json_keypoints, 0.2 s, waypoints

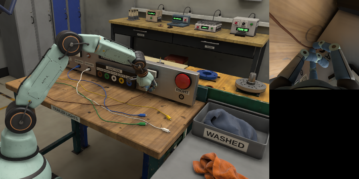R 601 -262 908, 53 0 -85, 85 0 53, 14, tips 0 28 100, 9 -1 139, -8 -1 139. Base. Camera -488 -884 1485, 76 50 -42, 57 -82 4
{"arm": {"points": [537.1, -262.7, 1009.4, 586.7, -262.3, 898.8, 615.6, -262.2, 917.1], "thumb": [0.0, 28.1, 99.5], "index": [9.0, -1.3, 139.2], "middle": [-8.0, -1.1, 139.3]}, "base": [0.0, 0.0, 0.000]}

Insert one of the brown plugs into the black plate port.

{"arm": {"points": [538.8, -261.8, 1008.7, 589.4, -261.3, 898.7, 616.3, -261.2, 915.7], "thumb": [0.0, 28.0, 99.5], "index": [11.0, 1.7, 138.5], "middle": [-9.5, 2.5, 138.6]}}
